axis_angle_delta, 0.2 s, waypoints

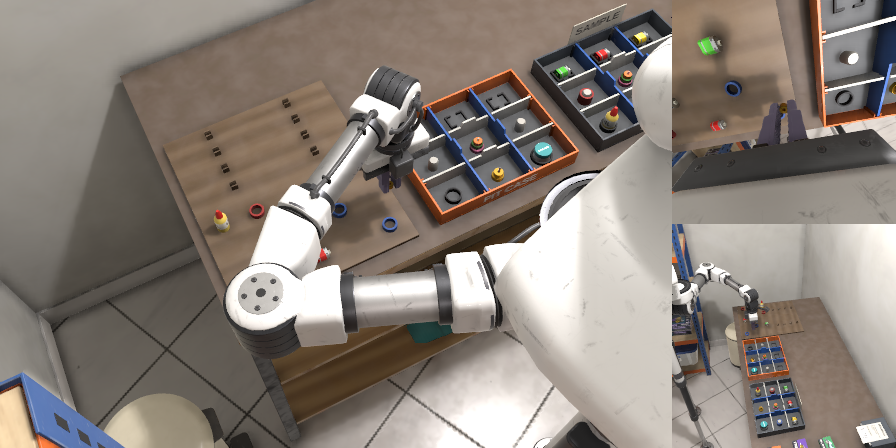R 594 -35 79, 0 0 -100, -25 -97 0, 11. Base. Camera 122 418 1085, 41 -29 -87, -65 -76 -5

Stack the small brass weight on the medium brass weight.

position: -2.5 -5.2 0.0; rotation: -0.84 0.54 -0.11 0.3; gripper: 0.0
base: 0.0 0.0 0.0
